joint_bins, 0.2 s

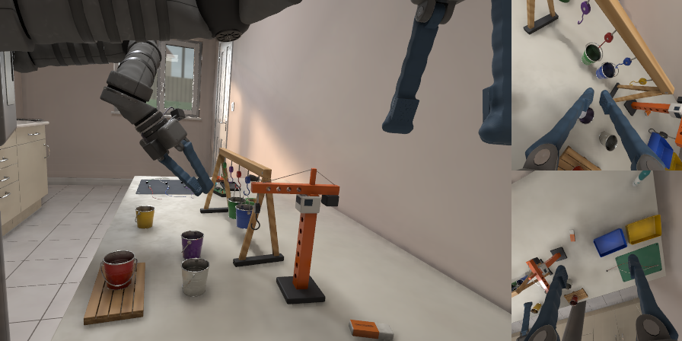R joints 99 10 75 73 36 133 78, 451 -652 1120, 0 0 -100, -52 -85 0, 124. L joints 104 -11 -113 108 -151 89 -52, 446 -179 945, 62 -17 -77, 26 -88 40, 13. Camera 151 -777 1114, 59 79 -18, 81 -58 8

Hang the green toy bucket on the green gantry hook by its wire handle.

128 128 128 128 128 128 128 255 125 128 128 113 130 137 134 27
